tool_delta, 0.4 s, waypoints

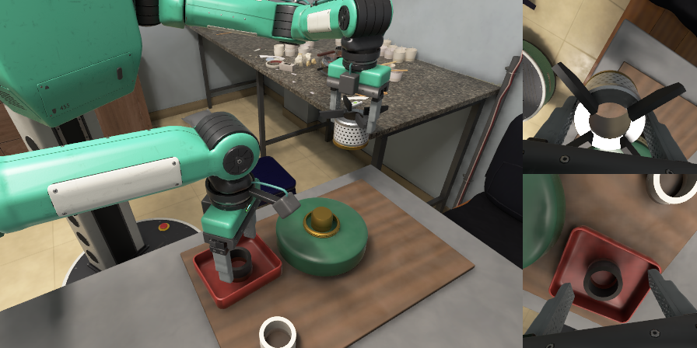R -57 436 367, -1 100 0, -35 -1 -94, 87. L 179 345 637, 2 100 0, 76 -1 -66, 74. Base. Camera 518, -3 60 80, 100 4 0

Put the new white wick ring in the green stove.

R591594492500500500503 L500500500500500500486 B500500500
